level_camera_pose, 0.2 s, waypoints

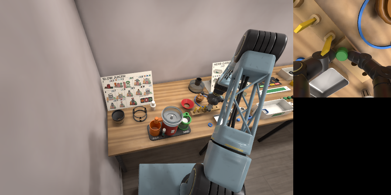R 518 910 667, 3 100 4, 51 -5 86, 20, tips 0 -25 176, 30 96 176, 0 19 177, -30 101 173. Base. Camera 984, 0 76 65, 100 0 0
R629727417503600504551495586020t500500500i500500500m500500500r500500500 B500500500

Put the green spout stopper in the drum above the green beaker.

R630727417503600504551495586005t500510497i500498500m500489496r500495502
